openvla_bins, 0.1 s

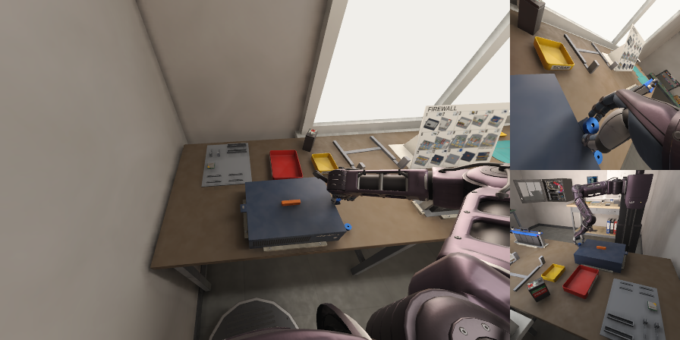R 309 106 658, 0 67 75, 85 -39 36, 28, tips 12 19 104, 20 59 105, 6 59 106, -8 34 51, -18 34 46. Base. Head -12 48. Camera 661, 0 -67 -74

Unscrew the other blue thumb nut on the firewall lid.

129 127 127 128 157 158 86 129 128 128 128 128 128 128 128 128 128 129 129 128 128 128 128 128 128 128 128
